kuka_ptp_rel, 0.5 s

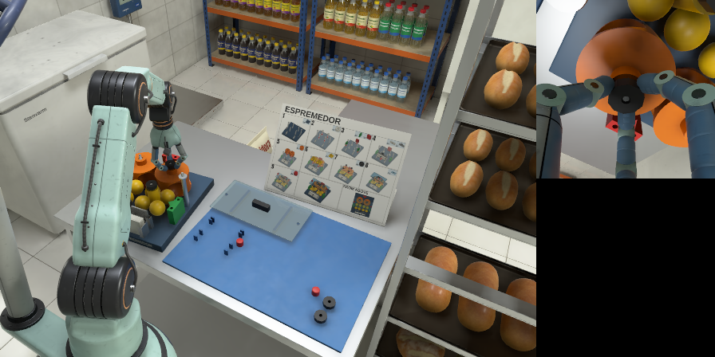R joints -29 31 86 -6 54 -71, 470 265 144, 0 0 -100, -23 97 0, 26, tips 0 -20 145, 19 10 145, -18 11 145. Torso joints 221. Base. Camera -308 -531 1022, 65 37 -66, 50 -87 1

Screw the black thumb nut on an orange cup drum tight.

PTP_REL {A1 -0.04, A2 -0.23, A3 0.47, A4 -0.02, A5 -0.54, A6 55.11}
GRIP(10.8)
SET_index({index_x -1.0, index_y 1.6, index_z -0.1})
